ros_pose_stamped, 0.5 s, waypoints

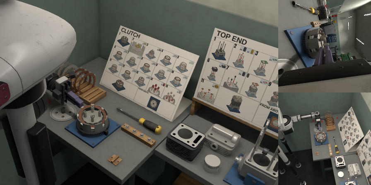R 562 63 890, -19 -97 -17, -3 -17 99, 7. Base. Camera -182 -522 1643, 74 33 -59, 45 -89 6
pose: {position: {x: 0.5620, y: 0.0627, z: 0.8901}, orientation: {x: 0.762, y: -0.073, z: -0.062, w: 0.641}}
gripper: {position: 0.0065}
base: {forward: 0.0000, left: 0.0000, turn_left: 0.000}

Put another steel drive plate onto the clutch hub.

pose: {position: {x: 0.5642, y: 0.0775, z: 0.9045}, orientation: {x: 0.763, y: -0.072, z: -0.062, w: 0.640}}
gripper: {position: 0.0083}
base: {forward: -0.0001, left: 0.0000, turn_left: 0.000}
